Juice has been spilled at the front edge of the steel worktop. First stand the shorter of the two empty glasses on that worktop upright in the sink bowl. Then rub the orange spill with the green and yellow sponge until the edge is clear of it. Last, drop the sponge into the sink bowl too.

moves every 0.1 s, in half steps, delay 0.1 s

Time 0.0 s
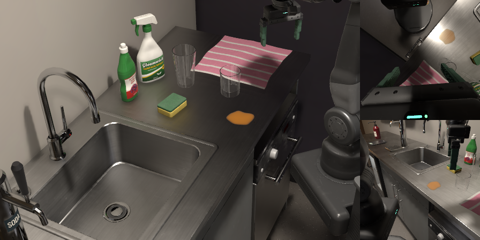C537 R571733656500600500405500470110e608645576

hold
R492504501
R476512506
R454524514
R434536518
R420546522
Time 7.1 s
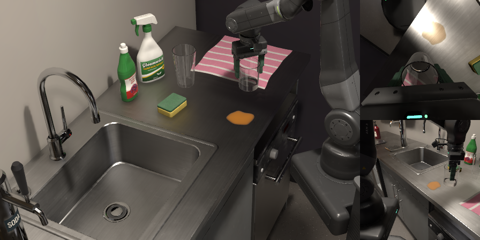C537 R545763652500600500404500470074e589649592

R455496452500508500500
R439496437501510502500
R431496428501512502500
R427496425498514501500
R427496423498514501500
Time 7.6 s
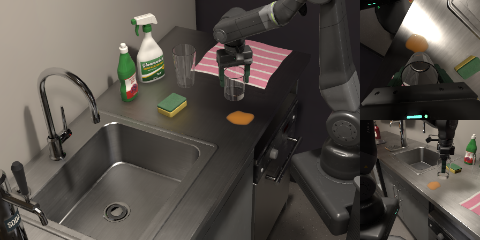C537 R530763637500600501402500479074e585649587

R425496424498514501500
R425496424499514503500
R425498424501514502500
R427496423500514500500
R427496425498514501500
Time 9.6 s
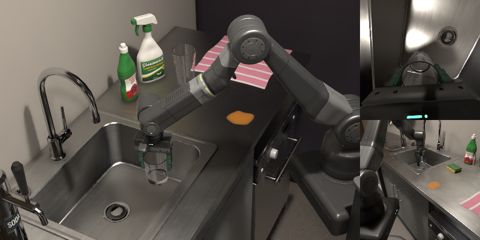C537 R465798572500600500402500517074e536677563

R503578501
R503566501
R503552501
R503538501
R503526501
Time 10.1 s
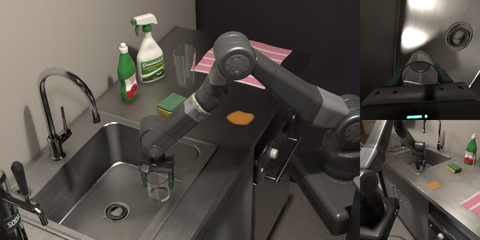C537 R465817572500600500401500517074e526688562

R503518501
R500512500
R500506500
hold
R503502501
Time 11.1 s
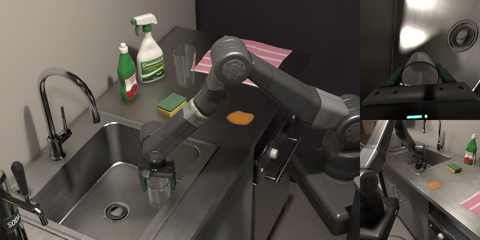C537 R465821572500600500401500517085e524691562

R503494501
R502478499
R502458499
R503430501
R503408501500502500500
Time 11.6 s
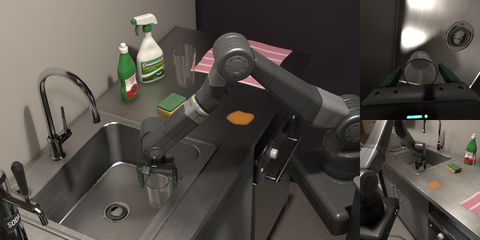C537 R465816572500600500401500517097e526688562

R503394501500508500500
R502392504499512498500
R502392514499514498500
R506396528500516500500
R510406548500516500500
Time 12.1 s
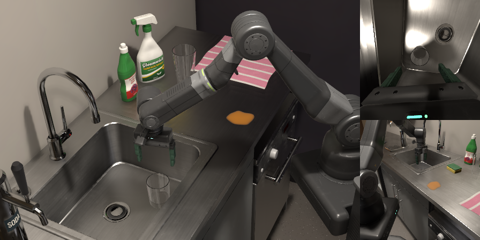C537 R466787574500600500404500526097e538674564

R512418567500514500500
R514440586500516500500
R517460598500516500500
R517480604500514500500
R518494606500514500500
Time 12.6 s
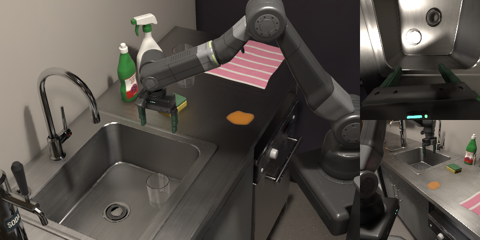C537 R469771593500600500408500539097e547666573

R519504607502516499500
R519508607502516499500
R519510607500514500500
R519508607500514500500
R518508601502514499500
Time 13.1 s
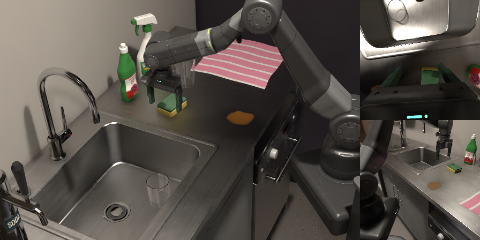C537 R473772625500600499415500553097e547669587

R516506591502514499500
R513504569500510500500
R510502543501506502500
R506500519
hold
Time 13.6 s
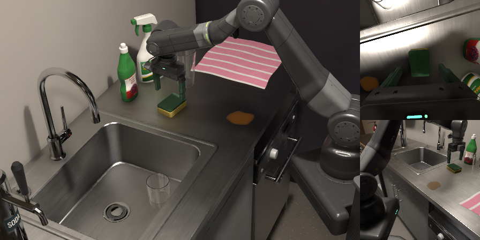C537 R476774644500600500420500560097e545673598

hold
hold
hold
hold
hold
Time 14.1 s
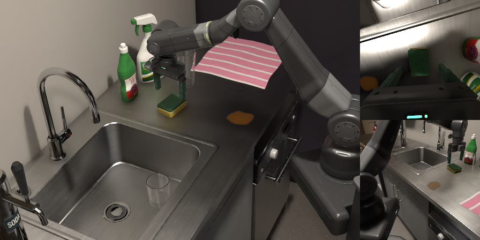C537 R476774644500600500420500560097e545673598

hold
R505512498500502500500
R508528499
R507546501500502500500
R507556501500502500500
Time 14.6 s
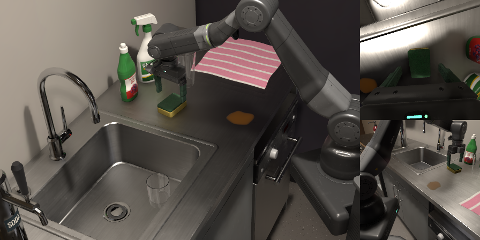C537 R477778644500600500421500561097e545673599

R504548500500502500500
R504532498
R504514498
hold
hold
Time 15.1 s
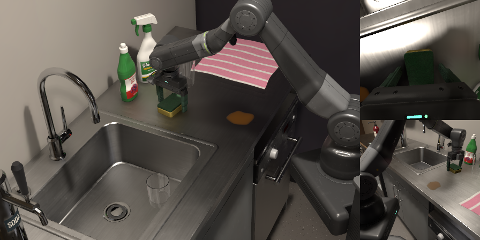C537 R477788644500600500421500562097e541677600

R502498499500500500497
R502498499500500500497
hold
R502498499500500500497
hold
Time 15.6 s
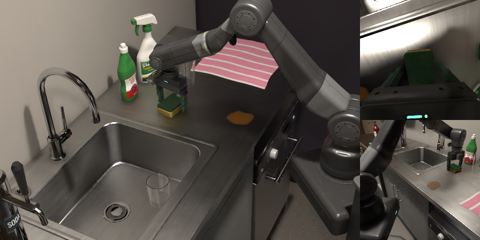C537 R477788644500600500421500562091e541677600

R504498498500500500497
hold
R502498499501500502497
hold
R502498499500500500497
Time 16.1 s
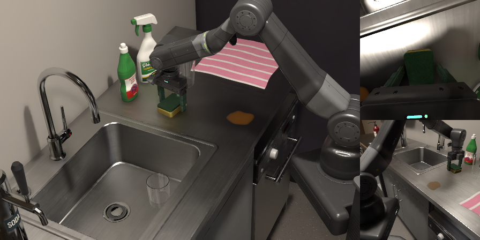C537 R477788644500600500421500562085e541677600

hold
R501498497500500500497
hold
R504498498500500500497
hold
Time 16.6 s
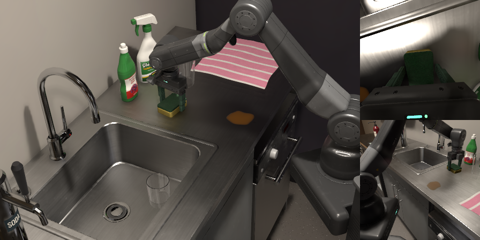C537 R477788644500600500421500562076e541677600

R502498499500500500497
hold
R502498499500500500497
R504498498
R504498498501500502497
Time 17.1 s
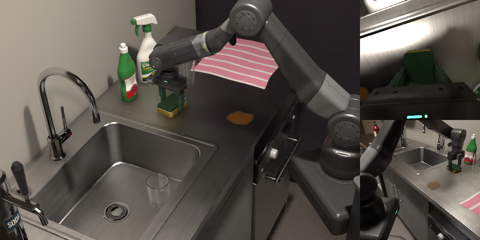C537 R477788644500600500421500562070e541678600

hold
R502498499500500500497
hold
R502498499500500500497
hold
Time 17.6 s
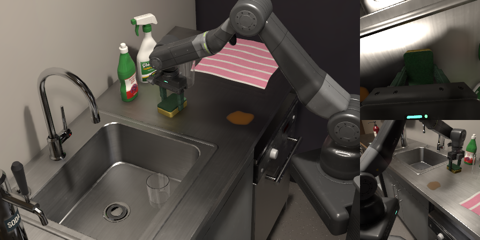C537 R477788644500600500421500562062e541677600

R504498498500500500497
hold
R502498499500500500497
hold
R502498499500500500497
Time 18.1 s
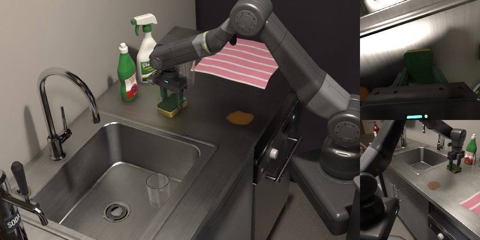C537 R477788644500600500421500562058e541677600

hold
R504498498501500502497
hold
R501498497500500500497
hold
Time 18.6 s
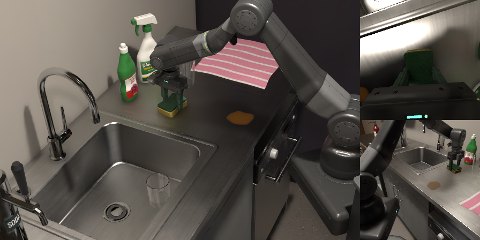C537 R478788644500600500421500562053e541677600

R502498499500500500497
hold
R502498499500500500497
hold
R504498498500500500497
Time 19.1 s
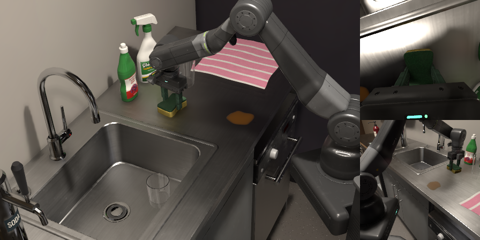C537 R477788644500600500421500562051e541677600

R504498498
R502498499500500500497
hold
R502500499501500502497
hold
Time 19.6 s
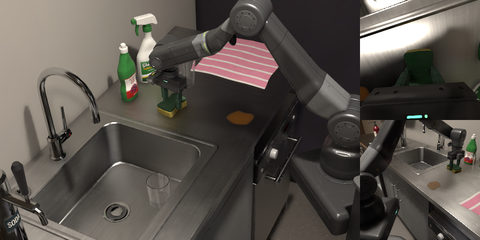C537 R477788644500600500421500562048e541677600

R504498498500500500497
R504498498500500500497
R502498499500500500497
R502498499500500500497
R502500499500500500497
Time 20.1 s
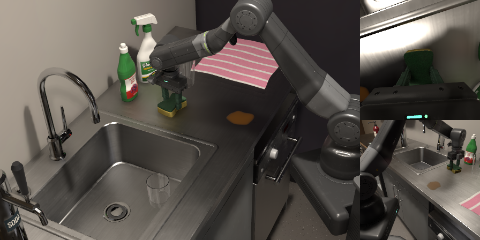C537 R477788644500600500421500562046e541677600

R502490499500500500497
R502472499500500500497
R502462499500500500497
R504462498500500500497
R504472498500500500497
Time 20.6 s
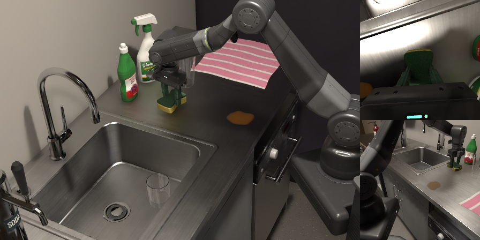C537 R477782644500600500421500562044e543676600

R502486499500500500497
R502496499500500500497
R501498497500500500497
R501498497501500502497
R502498499501500502497
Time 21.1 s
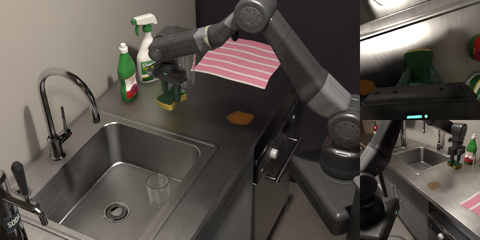C537 R477780644500600500421500562042e544674599

R504498498500500500497
R504496498500500500497
R515498495500500500497
R538498487500500500497
R565498478500500500497
